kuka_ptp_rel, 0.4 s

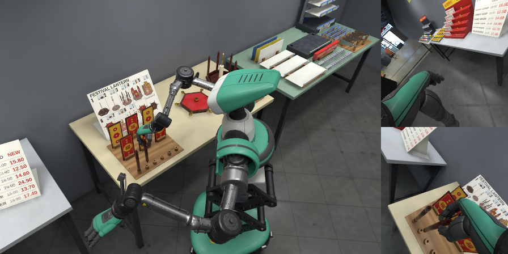R joints 108 21 -95 107 61 -94 102, 495 8 194, 0 0 -100, 96 -29 0, 10, tips 15 34 124, 24 57 125, 6 60 125, -10 40 62, -21 39 56. L joints 96 87 -61 91 72 -83 28, 494 554 330, 1 0 -100, -89 -45 -1, 96, tips 15 12 123, 21 -106 124, 4 -106 125, -13 -107 122, -28 -104 102. Torso joints 220. Base. Camera 176 1015 1323, 6 -72 -69, -99 -11 3

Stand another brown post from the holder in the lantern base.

R: PTP_REL {A1 5.07, A2 13.46, A3 3.91, A4 11.11, A5 5.57, A6 -2.83, A7 -4.20}
R: GRIP(0.0)
R: SET_ring({ring_x 0.1, ring_y 0.9, ring_z -0.5})
R: SET_little({little_x 0.0, little_y 1.0, little_z -0.5})
L: PTP_REL {A1 -0.05, A2 0.02, A3 -0.03, A4 -0.08, A5 0.04, A6 0.10, A7 -0.06}
